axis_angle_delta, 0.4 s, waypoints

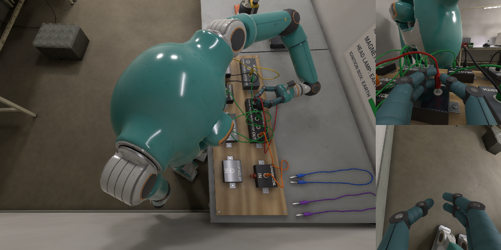R -128 -315 360, -67 7 -74, -38 82 43, 17, tips 0 -18 145, 12 16 146, -12 16 146. L 232 286 864, -76 -65 -4, -65 76 -7, 5, tips 0 10 144, 12 -11 146, -12 -12 146. Base. Camera 193 -199 1580, -22 29 -93, 86 50 -5

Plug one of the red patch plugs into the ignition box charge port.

right position: 0.0 0.0 0.0; gripper: 1.7; thumb: 0.0 0.0 0.0; index: 0.0 0.0 0.1; middle: 0.0 0.0 0.1
left position: 0.0 0.0 0.0; rotation: 0.81 -0.46 -0.36 0.2; gripper: 1.3; thumb: 0.0 0.6 0.1; index: 0.0 -0.4 0.0; middle: 0.0 -0.3 0.0
base: 0.0 0.0 0.0
